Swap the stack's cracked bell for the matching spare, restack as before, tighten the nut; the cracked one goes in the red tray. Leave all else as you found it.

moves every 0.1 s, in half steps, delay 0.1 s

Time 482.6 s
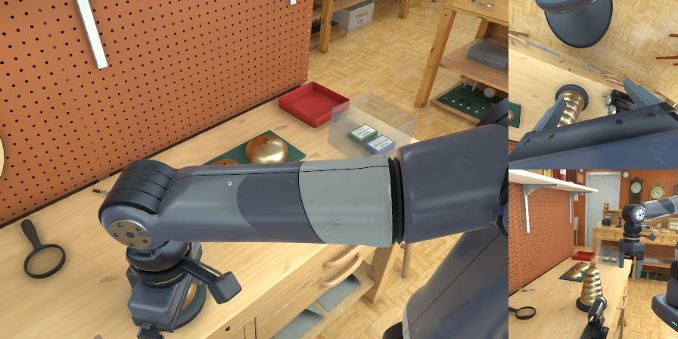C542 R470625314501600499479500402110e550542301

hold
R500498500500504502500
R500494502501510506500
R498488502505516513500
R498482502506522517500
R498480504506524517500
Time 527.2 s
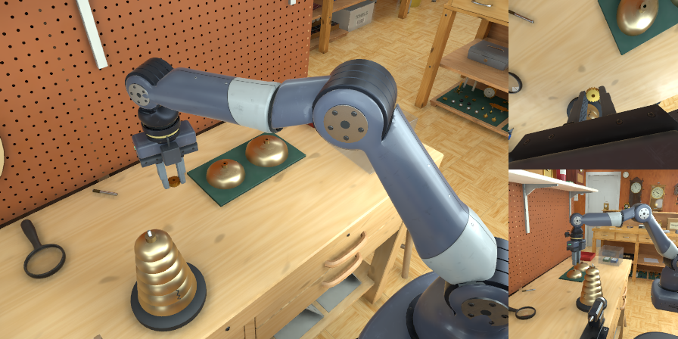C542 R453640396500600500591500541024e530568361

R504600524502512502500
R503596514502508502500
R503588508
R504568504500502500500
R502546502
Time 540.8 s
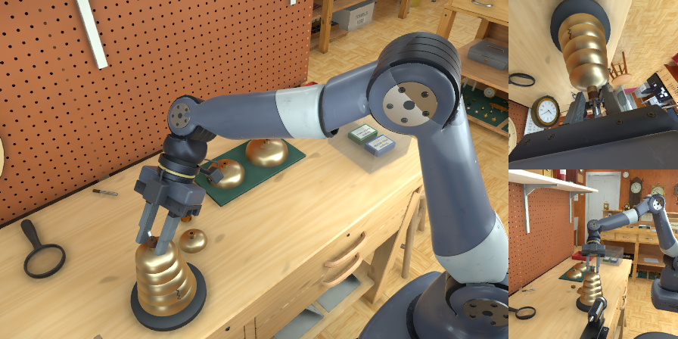C542 R450633350464577447582500443034e544555352

R502498500
hold
hold
hold
hold
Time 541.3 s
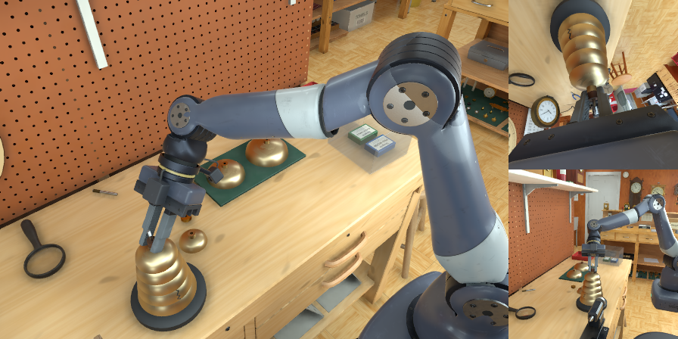C542 R450633350464577447582500443017e544555352

hold
hold
R502476500
R502450500
R504426500
R502416502
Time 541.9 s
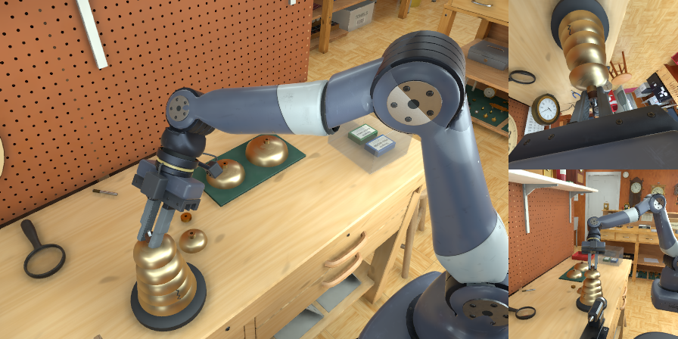C542 R450628350464577447582500443017e546554352

R491428505
R477452512
R456476520
R439496530
R426520535
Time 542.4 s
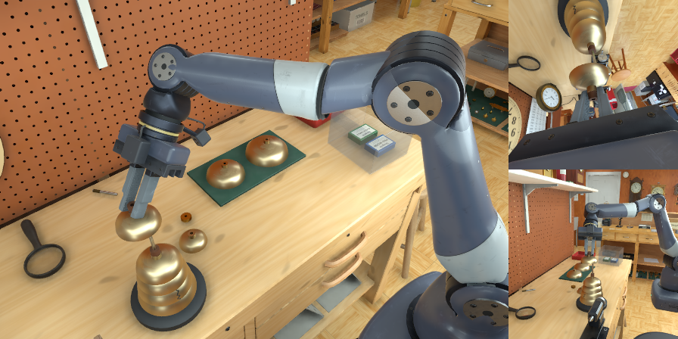C542 R444612353464577447583500444017e544555353

R420540536
R428562533
R441578528
R456590522
R466596517
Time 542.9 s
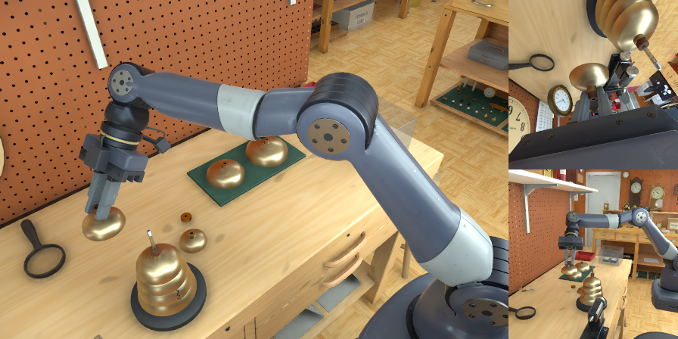C542 R424626362464577447583499444017e524574361

R477600512
R485604509
R491600505
R496588504
R500570502
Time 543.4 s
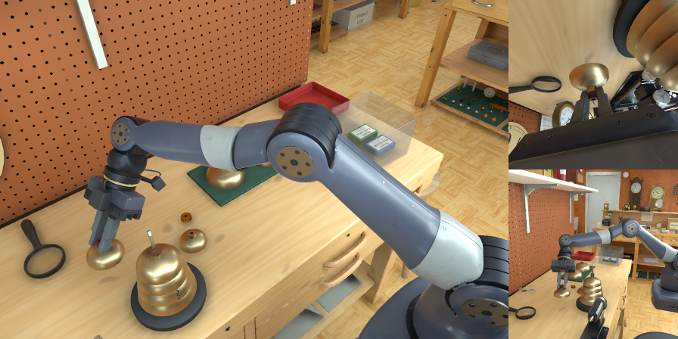C542 R418654365464577447583500444017e515587365

R502548500
R502528500
R504518500
R504508500
R502500500
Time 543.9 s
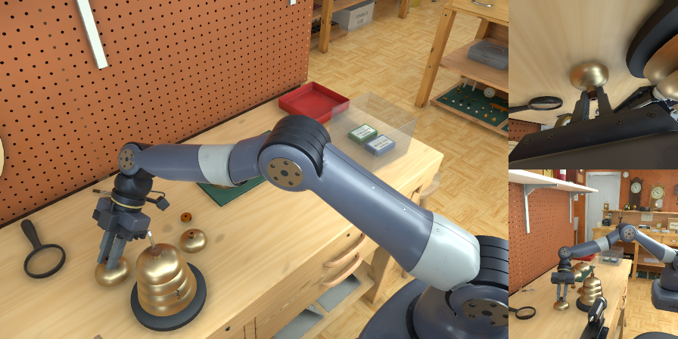C542 R417668365464577447582500443017e512592366

hold
hold
R502498500500500502517
hold
hold
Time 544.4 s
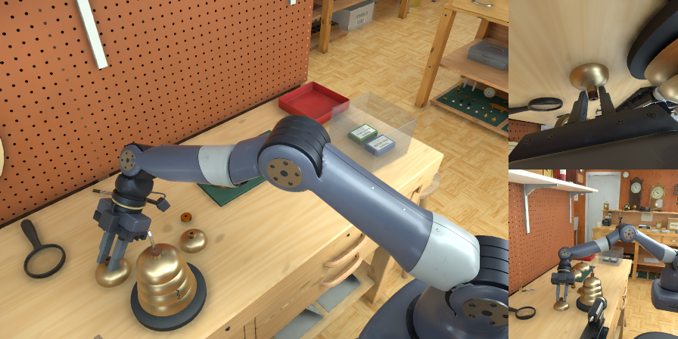C542 R417668365463576447582500443027e512593366

hold
R508488505
R514472516
R520454524
R520440524
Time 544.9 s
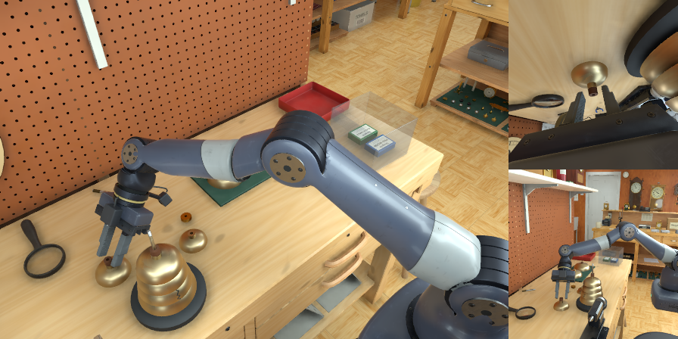C542 R419664368463576447582500443034e513591367

R520436516
R522446504
R533448493
R552440483
R570434479
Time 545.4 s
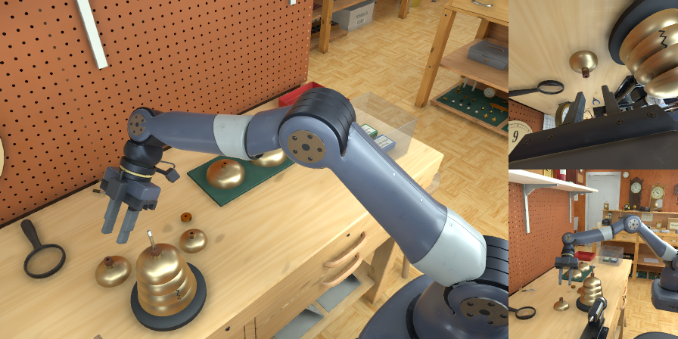C542 R426649369463576447582500443034e520581366

R581436476
R585438473
R585442471
R575452472
R561468470
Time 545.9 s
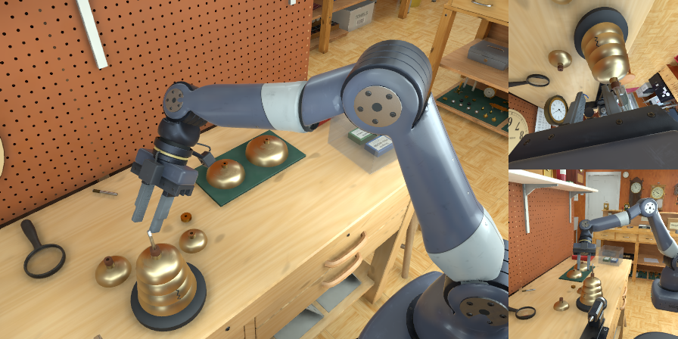C542 R447632362463576447582501443034e539560359

R539488472
R517504476
R506510483
hold
hold
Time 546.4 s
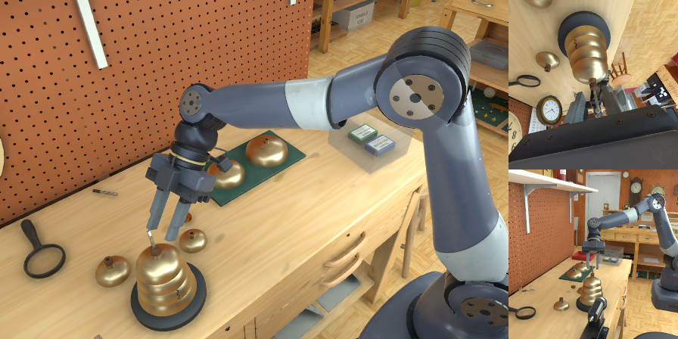C542 R454631356463576447582500443034e547554354

hold
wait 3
R497510492
R491520485
R488526481
R490526481
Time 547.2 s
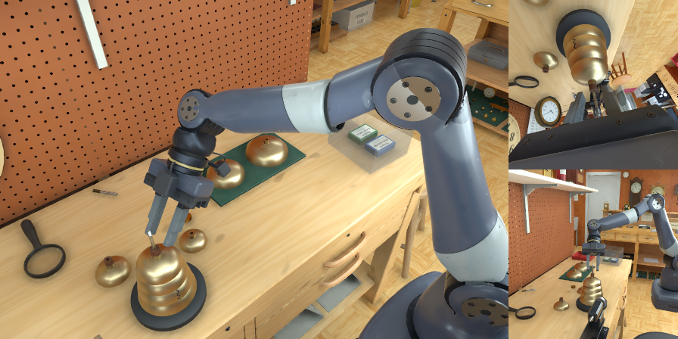C542 R453634354463576447582500443034e546555354

R490522483
R493516487
R497508494
hold
hold
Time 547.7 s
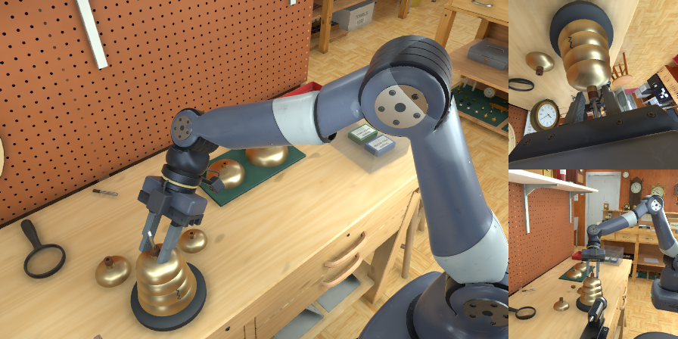C542 R450639350463576447582500443034e542556353

R504498500500500500466
hold
hold
hold
hold
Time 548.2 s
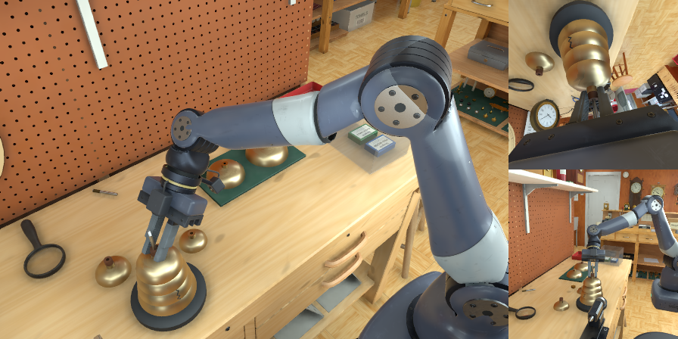C542 R450639350463576447582500443018e542556353

hold
hold
hold
R502476500
R502448500
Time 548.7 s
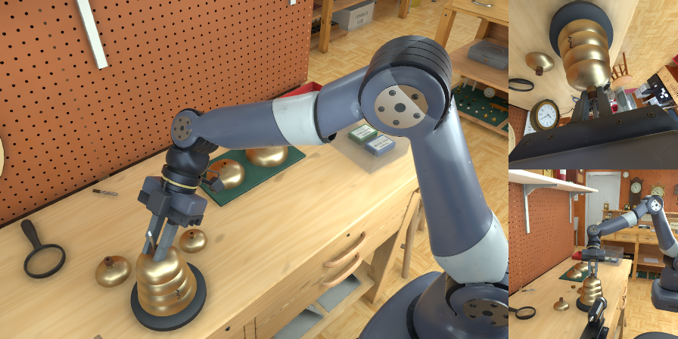C542 R450639350463576447582500443017e542556353

R502420500
R504406500
R502406504500500500500
R499422512
R491448527
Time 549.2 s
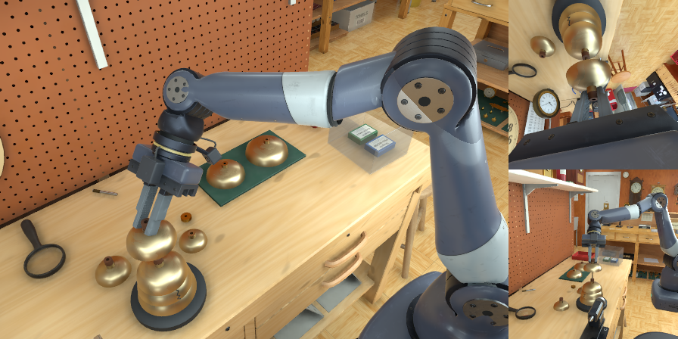C542 R450619351464577447582500443017e548553351

R484470543
R471492563
R464508581
R461528588
R463542583
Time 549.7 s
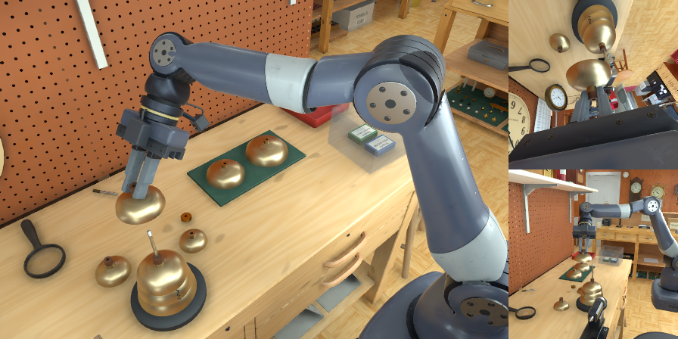C542 R443613365464577447583500444017e540559358

R466560573
R471574565
R479586552
R484592539
R489598527
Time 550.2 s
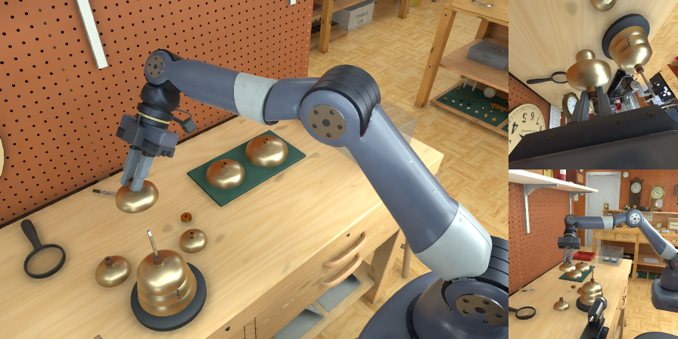C542 R434631384464576447583500444017e527576372

R492602521
R497598514
R499590508
R502566504
R502548500
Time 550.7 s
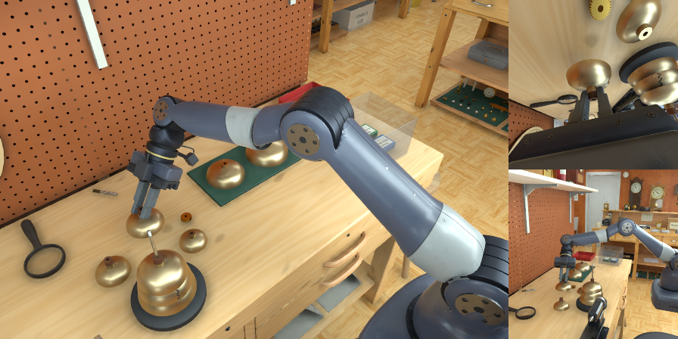C542 R432659389463576447582500443017e521587377

R502528500
R502520500
R502508500
hold
hold
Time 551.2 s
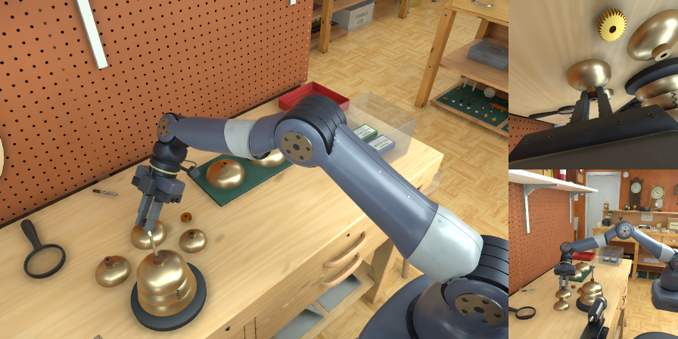C542 R431667390463576447582500443017e520591378

R502500498500500500517
hold
hold
hold
R508490505
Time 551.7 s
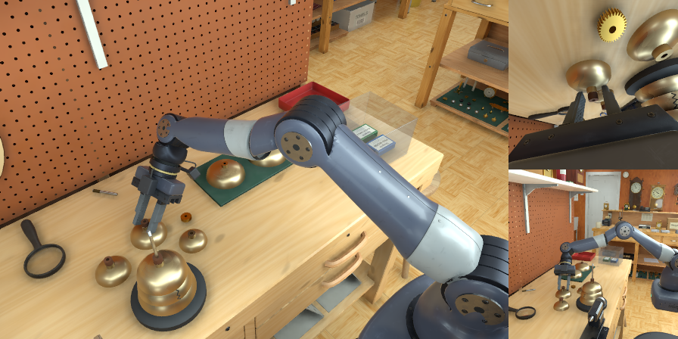C542 R431668390464577447582500443034e519591378

R513476513
R521464514
R526456503
R532452481
R537450456
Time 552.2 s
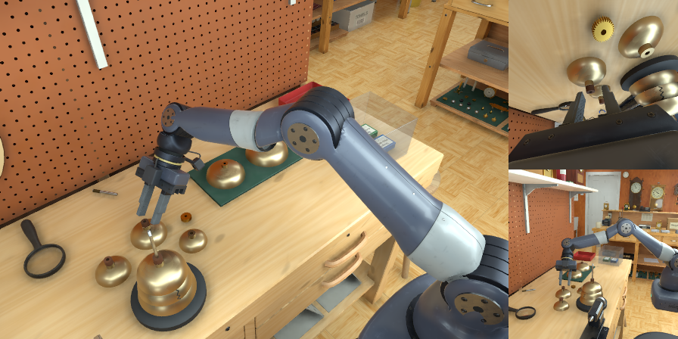C542 R435661391463576447582500443034e523586378

R539448438
R540450428
R540452422
R540454422
R538454421
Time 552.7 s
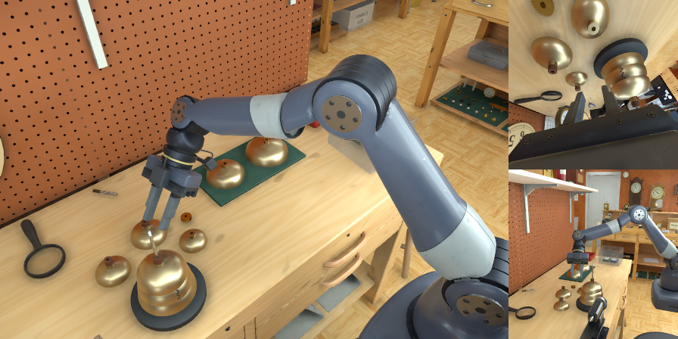C542 R445648375463576447582500443034e533567367

R536458427
R530466443
R522474458
R515484473
R507492489
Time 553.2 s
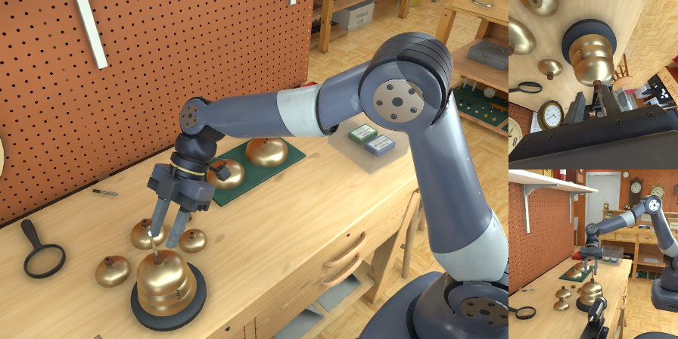C542 R453638357463577447582500443034e544556356

hold
hold
hold
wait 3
R497508492
R491520485
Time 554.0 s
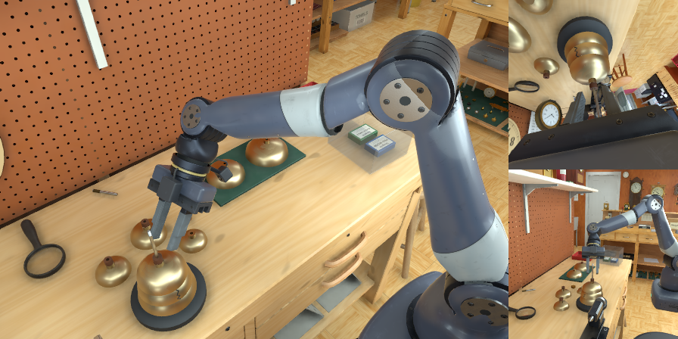C542 R454637356464577447582500443034e545555355

R490526481
R490526481
R492522483
R491518487
R497508494
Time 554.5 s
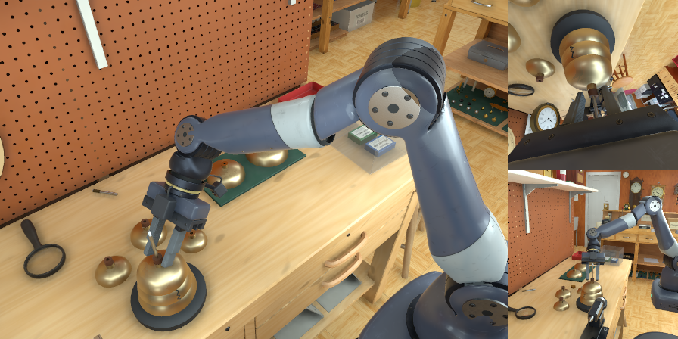C542 R451644351464577447582500443034e541557354

hold
R502498500500500500466
hold
hold
hold
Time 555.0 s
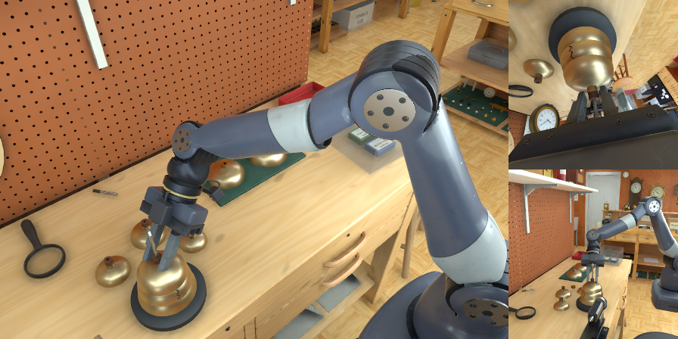C542 R450645350464577447582500443023e540558354

hold
hold
hold
hold
R504474500
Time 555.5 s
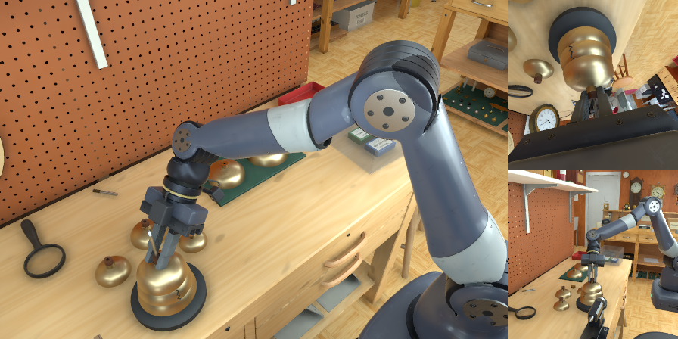C542 R450645350464577447582500443017e540558354

R504448500
R504420500
R504400500
R504394500
R506402503
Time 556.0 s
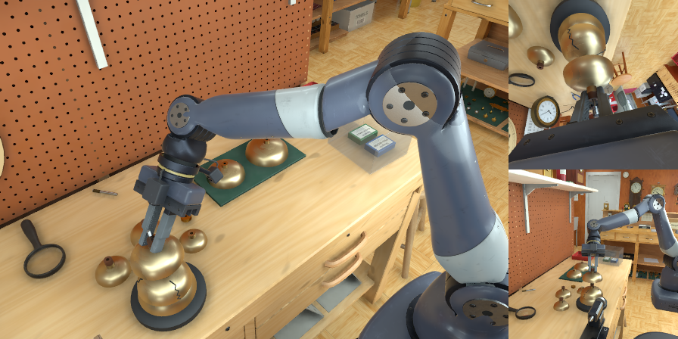C542 R450630350464577447582500443017e545554352

R513420511
R524444521
R539468536
R551488549
R564502563
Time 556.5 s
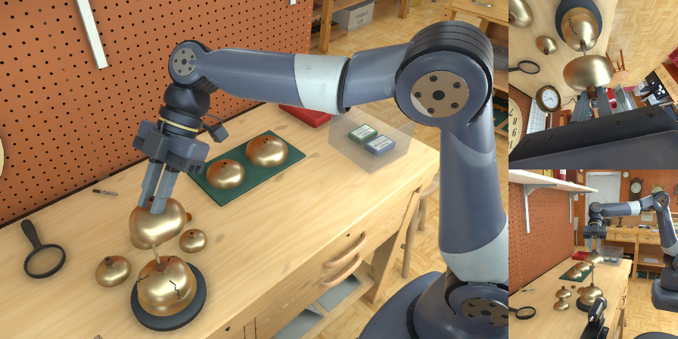C542 R455612355464577447582500443017e552551351

R573516572
R573530572
R569544569
R562558563
R555572554
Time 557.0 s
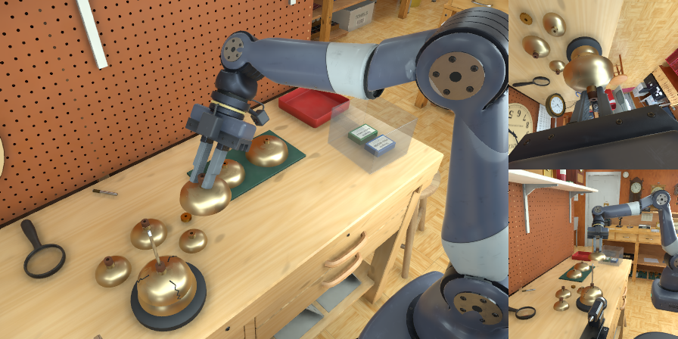C542 R473618374463576447582500443017e560549356

R546586545
R535590536
R525596527
R520602520
R515598512
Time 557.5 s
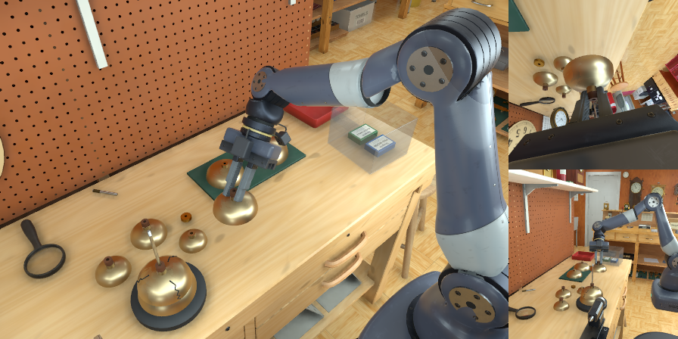C542 R484642386463576447582500443017e557553365

R509590507
R506570505
R504546502
R502530500
R502518498
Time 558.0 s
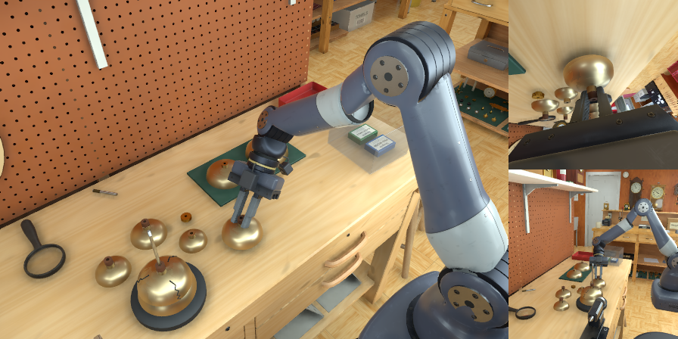C542 R486664388464576447582500443017e550560374

R502508498
hold
hold
R502498500
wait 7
R502498500500500500517
hold
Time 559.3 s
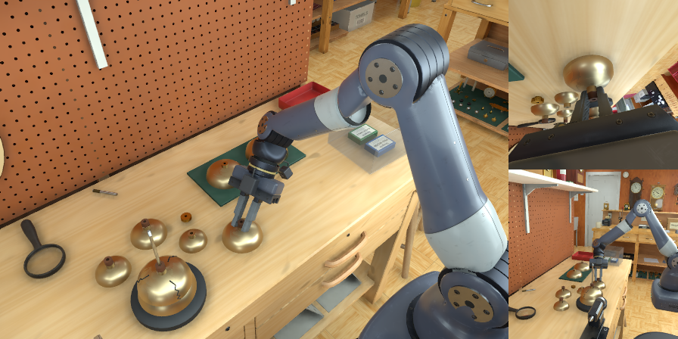C542 R486666388463576447582500443017e549561375

hold
hold
R504496500
R509486509
R513474515
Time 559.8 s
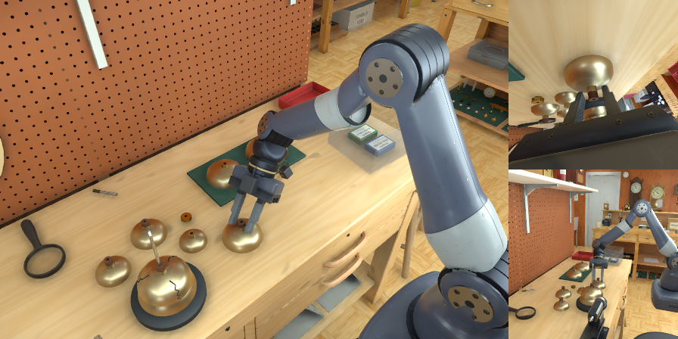C542 R486666388464576447582500443034e549561375

R503464506
R487460491
R465460466
R449462447
R436464433
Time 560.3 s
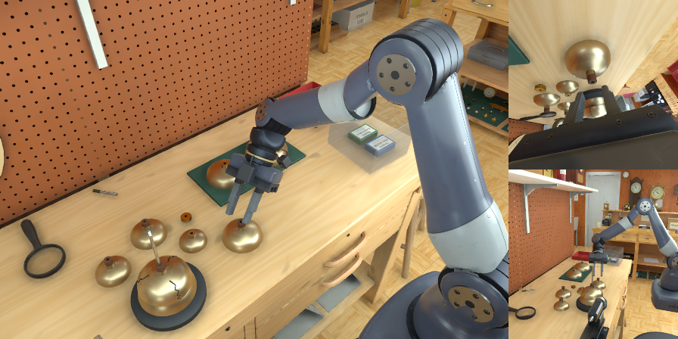C542 R484657387464576447582500443034e551558371

R431466429
R431466429
R431466427
R435470431
R440472436
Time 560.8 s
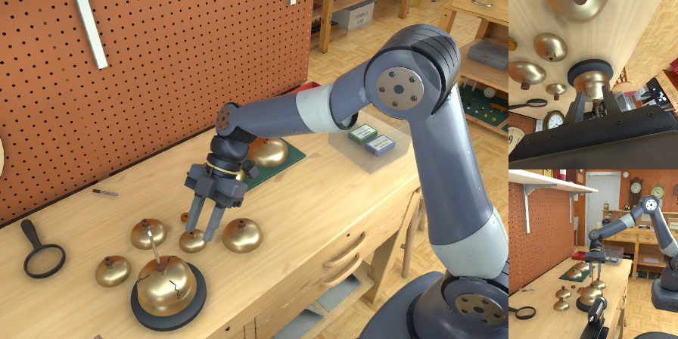C542 R465648367464577447583500444034e546556361

R455478451
R471484469
R487492487
hold
hold
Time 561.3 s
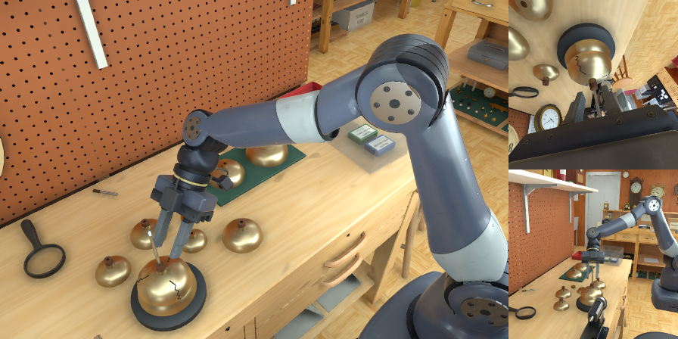C542 R454644356464577447583500444034e542557356

hold
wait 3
R499508492
R493520485
R490526481
R490526481
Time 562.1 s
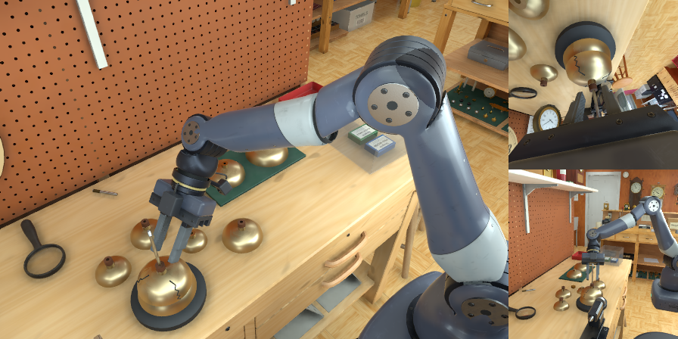C542 R453646354464577447582500443034e541558356

R490522483
R493516487
R497510494
R500502498
hold
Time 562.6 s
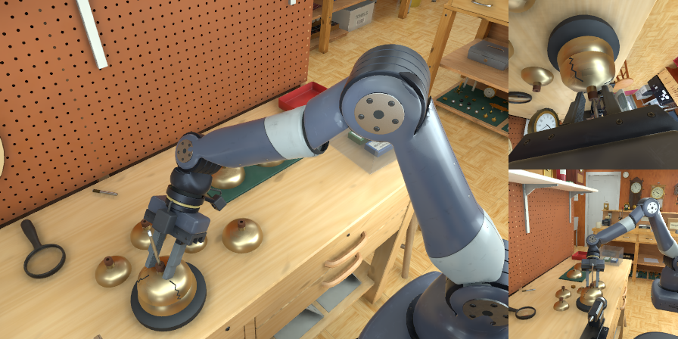C542 R450652350464577447582500443034e537560355

R502496500500500502466
hold
hold
hold
hold
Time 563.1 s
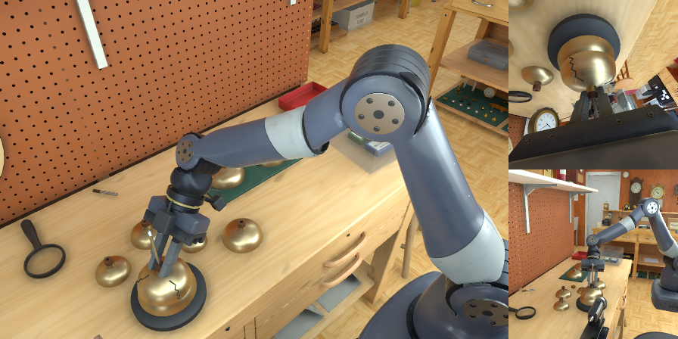C542 R450652350463576447582500443018e538560355

hold
hold
hold
R502476500
R504450500
R504422500
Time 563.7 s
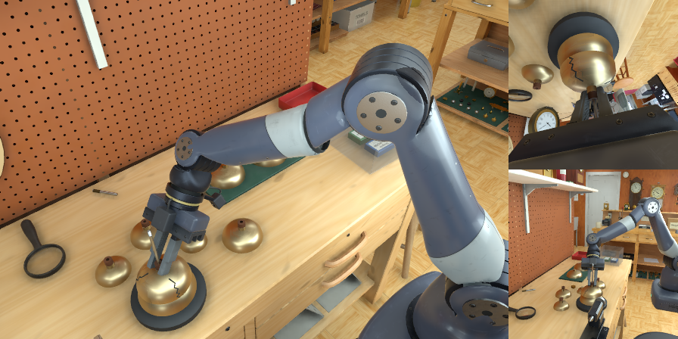C542 R450648350463576447582500443017e538559355

R504402500500500500500
R504390500
R504390500
R506402505500502500500
R509412511500506500500
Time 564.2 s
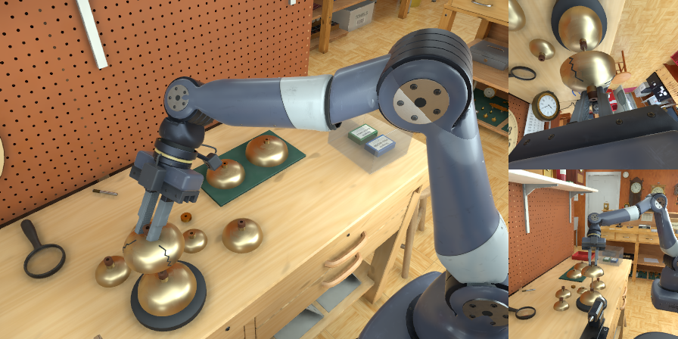C542 R450622350464577447582500443017e547553351

R515436526500512500500
R520458538498516502500
R529482555498524502500
R535498570500530500500
R538506578500534500500
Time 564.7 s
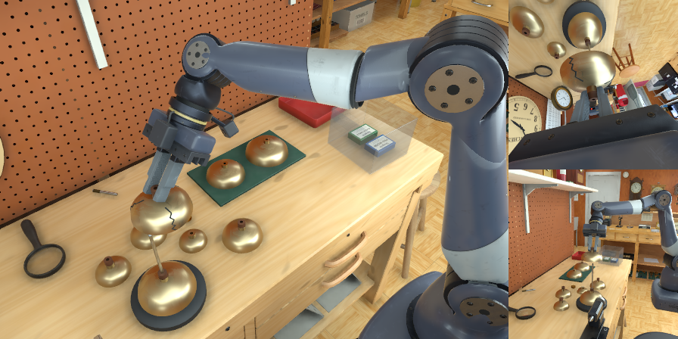C542 R455610361455576454572500430017e555550351

R540510580500536500500
R542512581500536500500
R542512581502536500500
R542512583500536500500
R544510585500536500500
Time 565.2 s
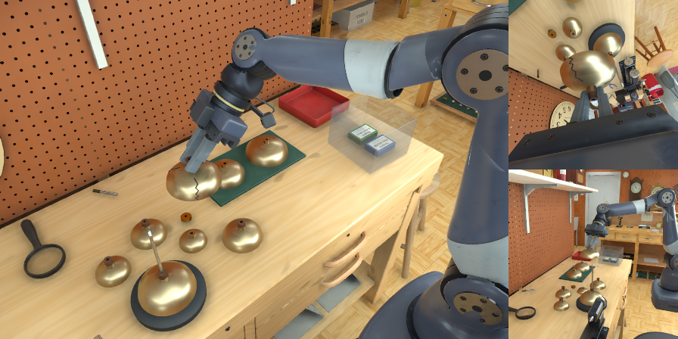C542 R466614383442577471544500410017e565547351

R544512585500536500500
R542512581502536500500
R544512581502536500500
R544510581500536500500
R544510583500536500500
